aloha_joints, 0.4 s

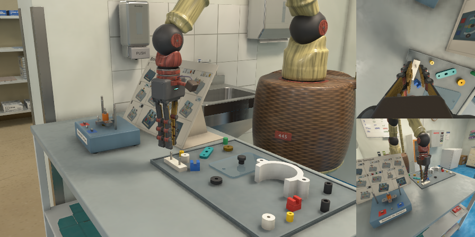R joints 16 30 31 79 0 40 74, 641 -174 79, 0 0 -100, -100 -1 0, 20. Torso joints 310. Camera 1337 393 401, -76 -58 -28, -61 79 0
[0.279, 0.527, 0.535, 1.371, 0.000, 0.703, 1.286, 0.15, 0.310]

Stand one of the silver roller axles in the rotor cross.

[0.279, 0.551, 0.544, 1.360, 0.000, 0.681, 1.285, 0.15, 0.310]
